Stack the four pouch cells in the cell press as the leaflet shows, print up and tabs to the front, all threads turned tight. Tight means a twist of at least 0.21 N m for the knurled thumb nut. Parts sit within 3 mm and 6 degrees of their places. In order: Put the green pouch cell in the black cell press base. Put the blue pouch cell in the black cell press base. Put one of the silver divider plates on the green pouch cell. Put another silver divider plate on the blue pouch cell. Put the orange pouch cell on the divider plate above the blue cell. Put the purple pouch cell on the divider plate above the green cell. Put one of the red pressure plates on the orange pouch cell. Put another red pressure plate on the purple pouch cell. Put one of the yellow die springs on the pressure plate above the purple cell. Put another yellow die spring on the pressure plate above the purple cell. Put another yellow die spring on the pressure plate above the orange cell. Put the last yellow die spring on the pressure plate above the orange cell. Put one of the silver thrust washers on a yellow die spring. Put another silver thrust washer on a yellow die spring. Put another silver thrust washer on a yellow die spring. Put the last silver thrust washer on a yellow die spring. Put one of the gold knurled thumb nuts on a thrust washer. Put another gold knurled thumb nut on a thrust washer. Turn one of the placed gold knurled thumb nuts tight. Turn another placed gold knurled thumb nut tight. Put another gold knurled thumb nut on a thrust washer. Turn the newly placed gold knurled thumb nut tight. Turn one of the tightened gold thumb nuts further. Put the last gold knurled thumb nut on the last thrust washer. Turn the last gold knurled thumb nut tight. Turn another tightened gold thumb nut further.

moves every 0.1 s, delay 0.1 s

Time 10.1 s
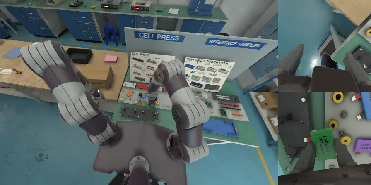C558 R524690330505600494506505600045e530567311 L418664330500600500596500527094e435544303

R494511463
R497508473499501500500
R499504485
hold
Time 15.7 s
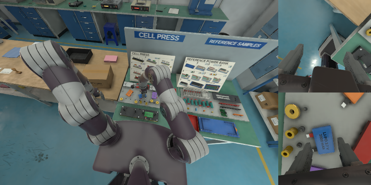C558 R508695362500600500470500595057e524582322 L418664330500600500596500527094e436544302

R501513498
R501509499
R501505499
hold
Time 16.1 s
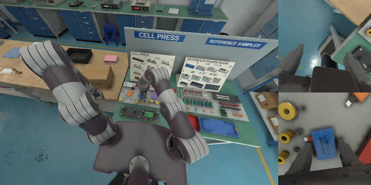C558 R508700361500600500470500595057e523587323 L418664330500600500596500527094e436544302

R500499499
R500499499500500500486
hold
hold
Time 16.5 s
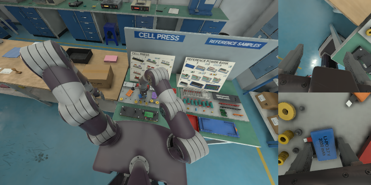C558 R508701361500600500470500595051e523587323 L418664330500600500596500527094e436544302

R501499499500500501496
hold
R501499499500500500500
hold
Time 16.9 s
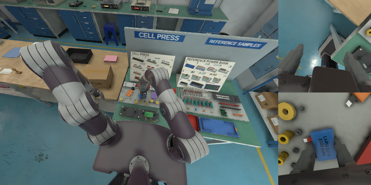C558 R508701361500600500470500595045e524587323 L418664330500600500596500527094e436544302

hold
R500494499
R501488499
R501482499
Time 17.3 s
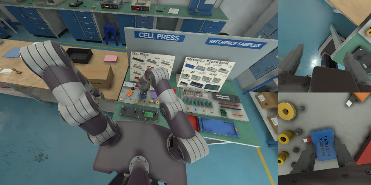C558 R508700361500600500470500595045e523586323 L418664330500600500596500527094e436544302

R498479497500501500500
R485477490499505499500
R471477480499510498500
R459484469498516498500
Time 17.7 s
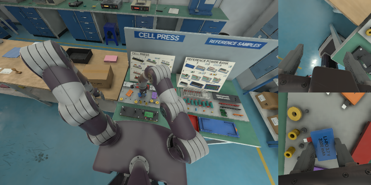C558 R505692360500600500473500596045e522580320 L418664330500600500596500527094e435544302

R453493460497522498500
R458502451496524498500
R467509444496522499500
R479513445497514500500
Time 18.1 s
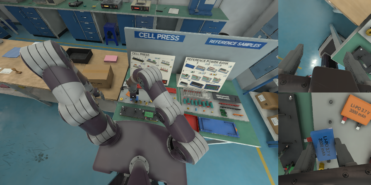C558 R487688344504600496503504600045e510576311 L418664330500600500596500527094e436544302

R488513450498507500500
R494511461
R497508473
R499504485
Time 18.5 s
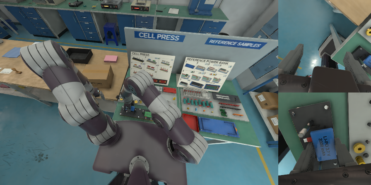C558 R480693323504600493517506598045e501575304 L418664330500600500596500527094e436544303

hold
hold
hold
R501503499
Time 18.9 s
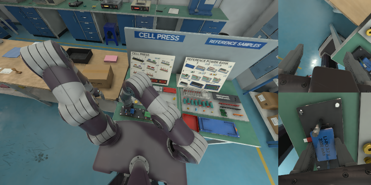C558 R479695320504600492517507598045e500575302 L418664330500600500596500527094e436544303

R501506498
R501506498
R501505499
R500502499
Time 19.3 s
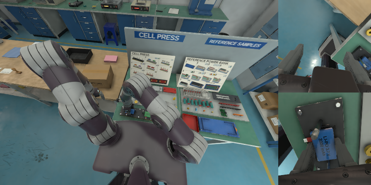C558 R480697319504600492517507598045e499577303 L418664330500600500596500527094e436544303

R499500500
R499500500500501503500
R501501501501501505500
R501502501505500503500
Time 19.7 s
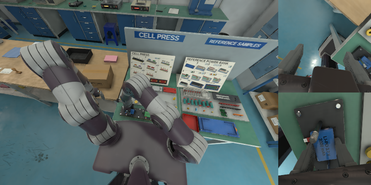C558 R479698320502600492517507598045e499578304 L418664330500600500596500527094e436544303

R501502499507500500500
hold
R500501499501500500500
R501500499
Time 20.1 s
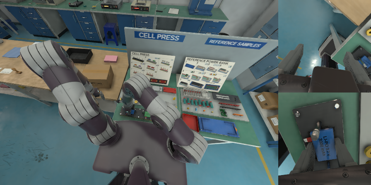C558 R479699320500600499518501598045e499577303 L418664330500600500596500527094e436544303

hold
R501501499500500500512
hold
hold
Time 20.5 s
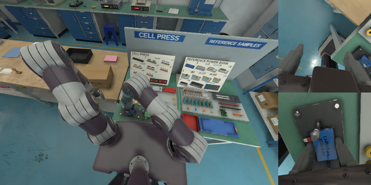C558 R479699320500600500518500598057e498577302 L418664330500600500596500527094e436544303

hold
hold
hold
R500490499
R500480499
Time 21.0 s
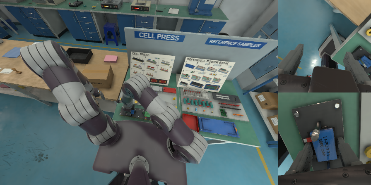C558 R479699320500600500518500598057e498577302 L418664330500600500596500527094e436544303

R501472499
R502466498
R501463499
R502465501500500500503
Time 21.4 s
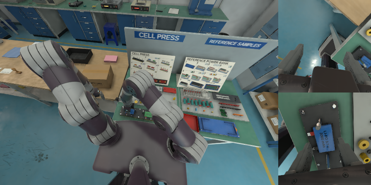C558 R479688320500600500518500598057e502568299 L418664330500600500596500527094e436544303

R513472512
R526481524
R537493534
R542503540
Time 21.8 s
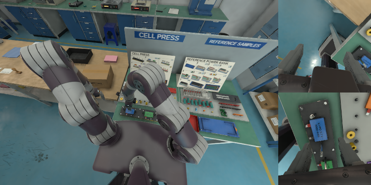C558 R485676325500600500518500598060e510559299 L418664330500600500596500527094e436544303

R544508541
R544510541
R545511541
R545510541501499499500
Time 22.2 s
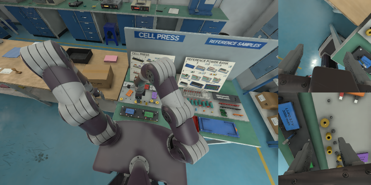C558 R502679343499600499518501598060e521563310 L418664330500600500596500527094e436544302

R545510542
R545510542
R545511541
R543513540
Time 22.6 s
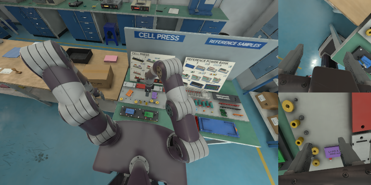C558 R521683361499600499517501599060e533571320 L418664330500600500596500527094e435544302

R541515538
R536516534
R527514525
R519511516
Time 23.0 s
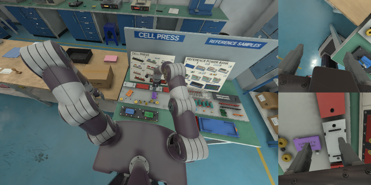C558 R538690378499600499517501599060e544585327 L418664330500600500596500527094e435544302

R510506508
hold
hold
hold
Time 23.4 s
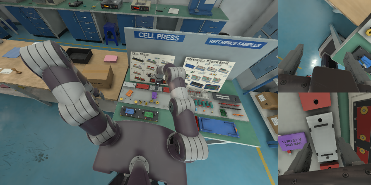C558 R543693382500600499517501599060e547591329 L418664330500600500596500527094e435544302

R500505499
R500511499501501500500
R501513498
R501512498
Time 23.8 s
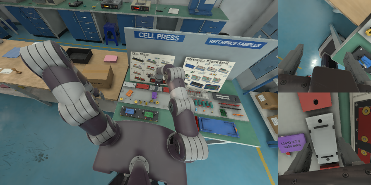C558 R543695382500600500517500599060e547593330 L418664330500600500596500527094e435544302

R501509499
R500505500
hold
hold
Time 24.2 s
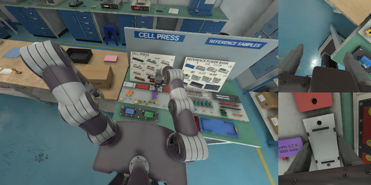C558 R543700382500600500517500598060e546596330 L418664330500600500596500527094e435544302

R501499499500500500491
hold
hold
R501499499500500500493
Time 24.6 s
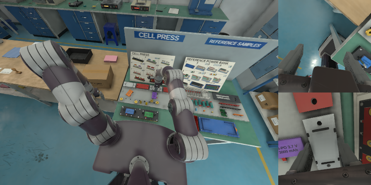C558 R543700382500600500517500598055e546596330 L418664330500600500596500527094e435544302

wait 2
R501489499501500500504
R500478497
R497467489
R492462479499500500500
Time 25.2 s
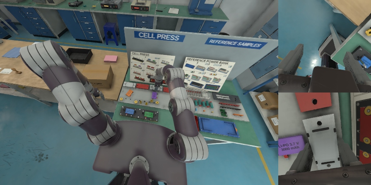C558 R543696382500600501517499598055e546592329 L418664330500600500596500527094e435544302

R486467463
R480476449
R477483443
R476487441
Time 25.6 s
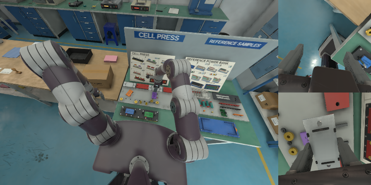C558 R537682368500600502518498598055e543572322 L418664330500600500596500527094e435544302

R477489441
R477490441
R478494443
R480498448
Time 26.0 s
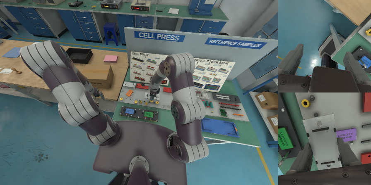C558 R527677343501600501518498598055e535558311 L418664330500600500596500527094e435544302

R485500460499499501500
R490502472
R495502485
hold
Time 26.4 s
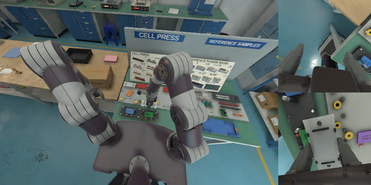C558 R520677326500600501517499599055e529554305 L418664330500600500596500527094e436544303

hold
hold
R501500490e498498501
R502501481e496497499
